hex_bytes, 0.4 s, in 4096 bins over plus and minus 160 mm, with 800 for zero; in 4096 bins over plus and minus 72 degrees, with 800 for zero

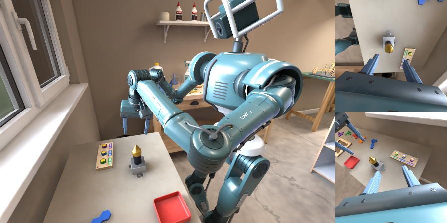R -150 304 757, -41 62 -66, -85 0 53, 60. L -124 319 541, -17 98 13, -98 -15 -15, 66. Base. Camera 526, 0 41 91, 100 1 0

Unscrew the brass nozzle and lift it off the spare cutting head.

73B835A497E37AE8157517A1804A838D78BE92D662800800800
